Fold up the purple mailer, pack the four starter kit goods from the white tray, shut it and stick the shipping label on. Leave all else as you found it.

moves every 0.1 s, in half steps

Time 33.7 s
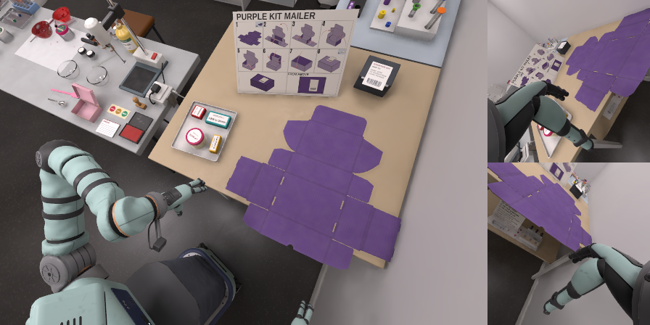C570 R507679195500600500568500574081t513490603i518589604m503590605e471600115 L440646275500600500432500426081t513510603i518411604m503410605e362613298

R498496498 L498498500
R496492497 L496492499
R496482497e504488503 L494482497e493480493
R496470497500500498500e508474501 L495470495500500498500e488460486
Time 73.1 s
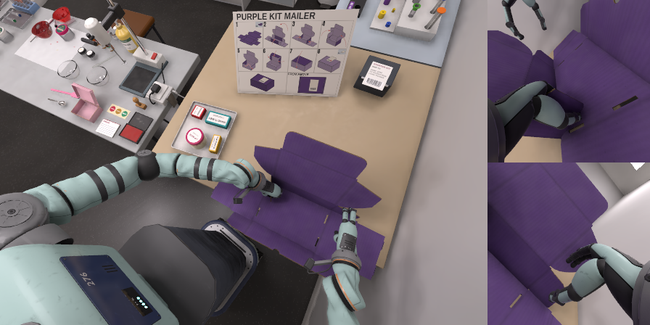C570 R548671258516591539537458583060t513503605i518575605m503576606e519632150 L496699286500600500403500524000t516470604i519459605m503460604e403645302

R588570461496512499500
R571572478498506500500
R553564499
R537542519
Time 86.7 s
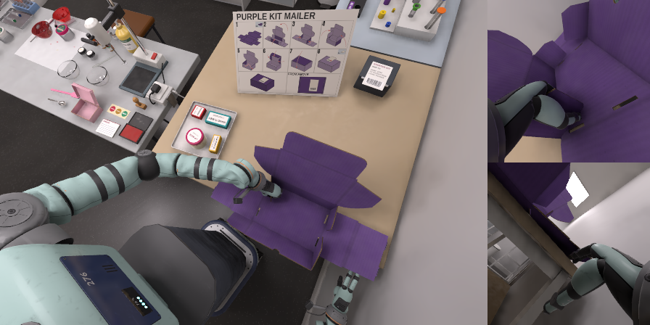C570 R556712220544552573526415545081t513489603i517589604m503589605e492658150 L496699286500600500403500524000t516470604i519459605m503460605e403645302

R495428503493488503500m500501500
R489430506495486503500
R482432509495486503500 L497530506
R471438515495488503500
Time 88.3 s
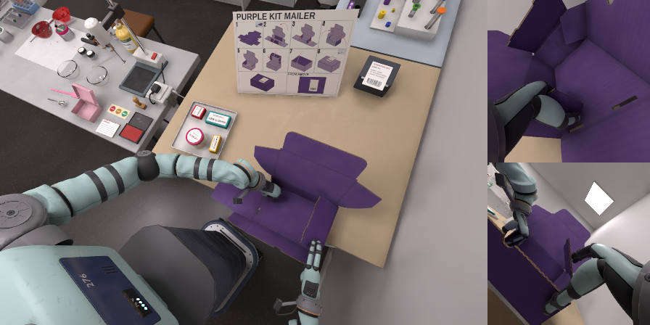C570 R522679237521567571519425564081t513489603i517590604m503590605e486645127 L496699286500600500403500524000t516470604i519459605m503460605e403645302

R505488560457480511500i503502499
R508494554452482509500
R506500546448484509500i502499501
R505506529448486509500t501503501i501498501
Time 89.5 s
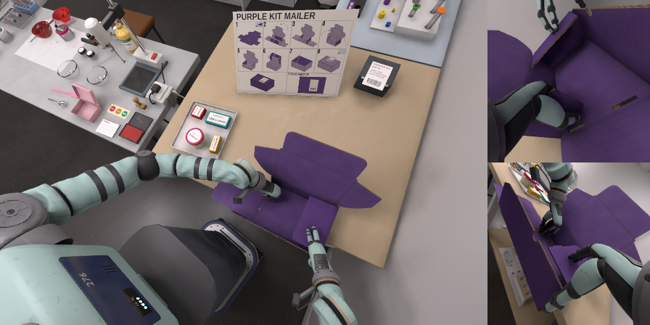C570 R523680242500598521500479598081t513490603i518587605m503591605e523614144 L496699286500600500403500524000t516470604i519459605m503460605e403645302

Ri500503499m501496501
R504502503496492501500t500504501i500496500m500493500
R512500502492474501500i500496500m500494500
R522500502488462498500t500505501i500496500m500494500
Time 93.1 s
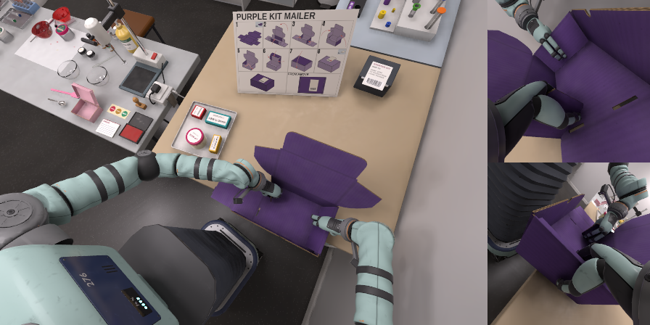C570 R537694257505600498414506550029t513525603i517569607m503566605e529626187 L496699286500600500403500524000t516470604i519459605m503460605e403645302

R504504501t501514496i500495499m500493499
Rt501515495i500495499m500492498
R504502503t501519495i500491498m500487498
R504502501t501520494i500491498m500486498
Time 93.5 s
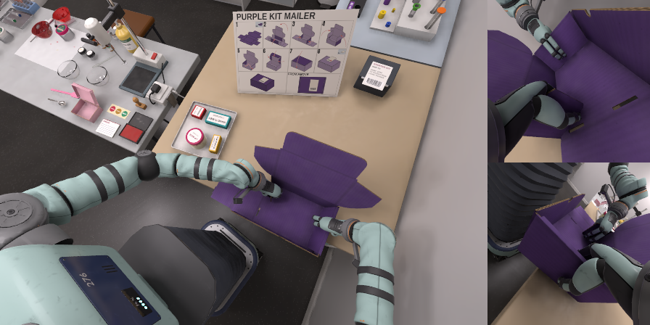C570 R538694256505600498414505550022t513529603i517564606m503564605e529626188 L496699286500600500403500524000t516470604i519459605m503460605e403645302

R504500501t502521493i500491498m501486497
R506500501t502522491i500491498m501485496
R506500501t502523490i500491497m501485495
R504498501i500491497m500485495
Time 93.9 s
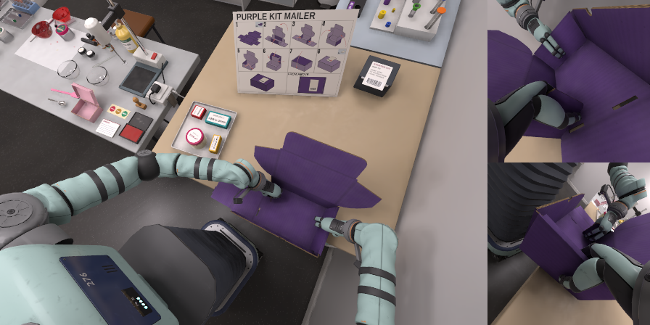C570 R539694256505600498414505550013t513533602i518559604m504559605e529626187 L496699286500600500403500524000t516470604i519459605m503460605e403645302

R504498501
R504496501t502520491i500494499m500487495
R504494503m500487496
R504494503t502518492i500495499 L497528504
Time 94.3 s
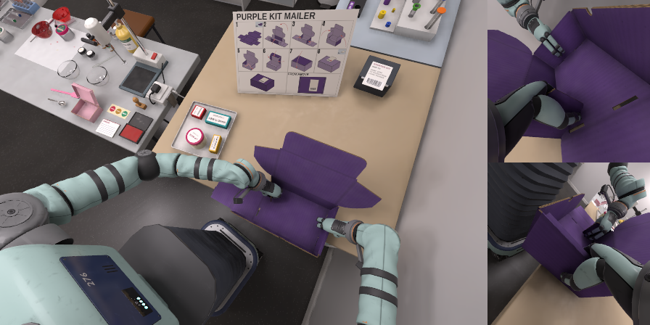C570 R540694255505600497414505550005t514538601i518555604m503555605e529626187 L496699286500600500403500524000t516470604i519459605m503460605e403645302

R502494502i500494498m501488495
Rt501518492i499493498m501487495
Rm501486495
hold
R502498502498500500500
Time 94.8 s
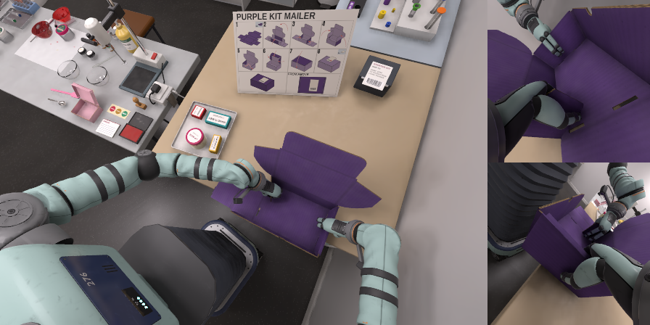C570 R540694255505600498414505550004t513538602i517555604m504555605e529625187 L496699286500600500403500524000t516470604i519459605m503460605e403645302

R500508502497500495500t501515494i500495499
R499520504494500489500t501513495i500496499m500487495
R500528502492500486500t500512495i500498499m500488495
R500532502490502488500i500499500m500490497
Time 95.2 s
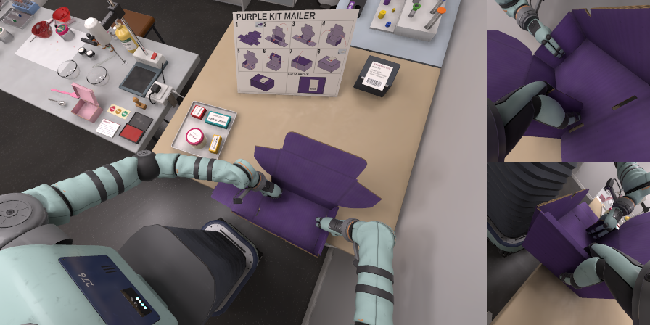C570 R540696256512599494414513550005t513536604i517554603m504553604e529626188 L496699286500600500403500524000t516470604i519459605m503460605e403645302

R502526500493502493500i500501500 L499530504
R504520501496500497500t502513495m500492498
R504522499
R504524499t502514494m500493499
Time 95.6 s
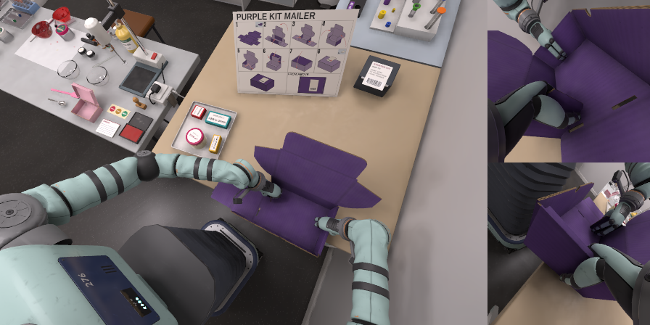C570 R540698256515599492415517549005t512536604i517555603m504553604e529626189 L496699286500600500403500524000t516469604i519458605m503460605e403645302

R504524499i500500501
R504526499
Rm500493498
hold
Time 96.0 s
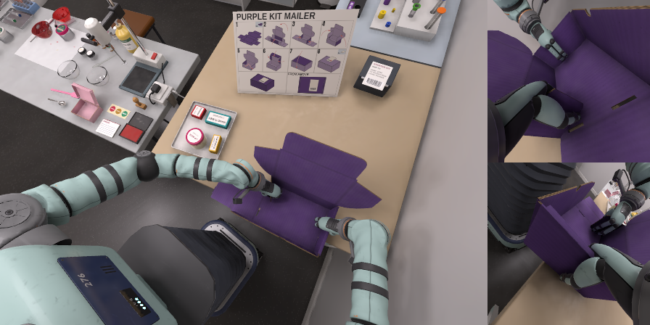C570 R540698256515599492415517549006t512536603i517555604m504554605e529626189 L496699286500600500403500524000t516469604i519458605m503460605e403645302

hold
R507526497
R507528497
hold
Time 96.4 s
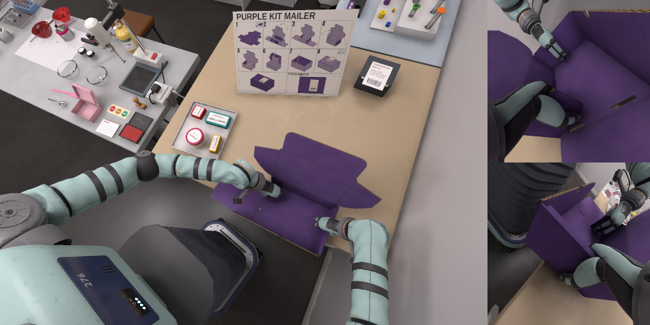C570 R540698256515599492415517549005t512537603i517555604m504554605e529626189 L496699286500600500403500524000t516469604i519458605m503459605e403645302

R504530499
hold
hold
hold
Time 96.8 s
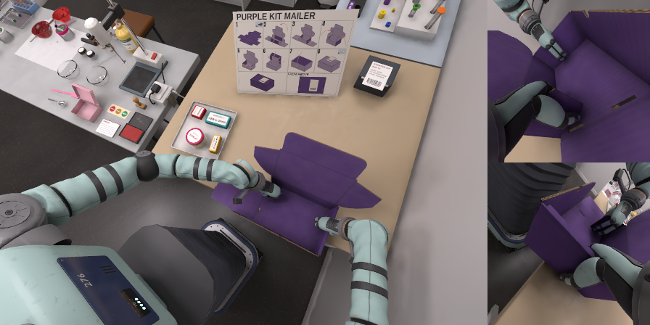C570 R540698256515599492415517549005t512536603i517555604m504554605e528626189 L496699286500600500403500524000t516469604i519458605m503459605e403645302

hold
L503506505t499494498i499504498m500501499
L499506504t500498500i500501500m500501500
R505528497 L499490504t500501500i500499500m500499500
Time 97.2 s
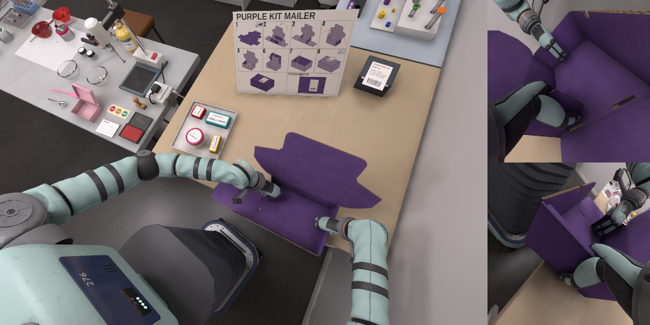C570 R540698256515599492415517549005t513537603i517555604m504554605e529626189 L496699286500600501403500524000t516471605i519458605m503459605e403645302

L495468503i500498501
L497446504t500501499i500497501m500498500
L498434502t500501499i500496501m500497500
L500430500t500506500i500491501m500492500
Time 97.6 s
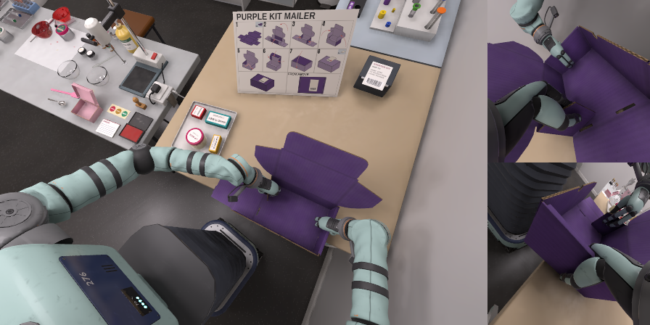C570 R540698256515599492415517549005t513537603i517555604m504554605e529626189 L494686286501600501403500524004t515473604i518456606m503456605e401642306

L500436502t498511500i500485500m500487500
L500462502t498515500i500481500m500485500
Lt498518500i500482499m500484500
Lt499519500i500482499m500483501
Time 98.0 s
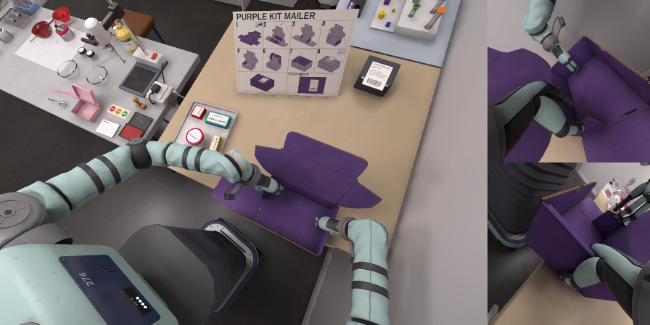C570 R540698256515599492415517549005t513537603i517555604m504554605e529626189 L494679286501600501403500524039t513490605i518437606m503439605e401639309

Li500485499m500484500
Lt500506500m500488500
Lt499500500
L506502501t500498500
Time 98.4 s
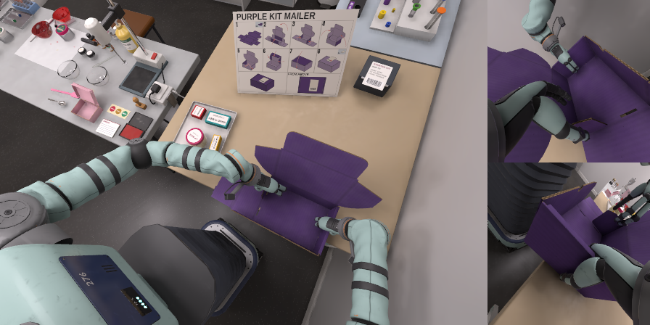C570 R540698256515599492415517549005t513537603i517555604m504554605e529626189 L494680286500600501403500524061t513498605i518425605m503424605e401639309

L508504501
Lt500499500
hold
L504500501
hold
L494494489500496500500
